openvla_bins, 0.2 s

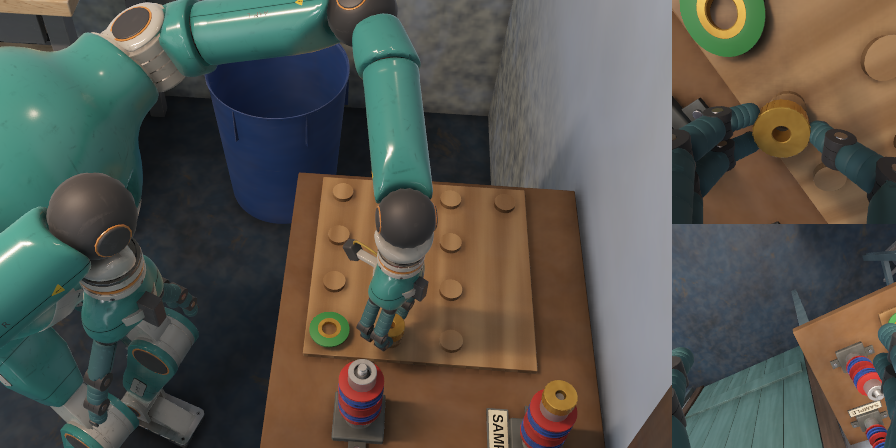R -203 136 888, -1 61 79, 47 -70 54, 126, tips 0 -75 146, 12 74 147, -12 74 147. L 78 139 1196, -2 62 78, 62 -60 50, 32, tips 0 25 145, 12 -25 146, -12 -24 147. Base. Camera 1089, 1 -61 -79

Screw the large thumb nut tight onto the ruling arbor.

128 128 128 128 128 128 255 128 128 128 128 128 128 128 128 128 126 120 94 129 123 121 35 128 127 128 128 129 128 128 129 128 128 128 128
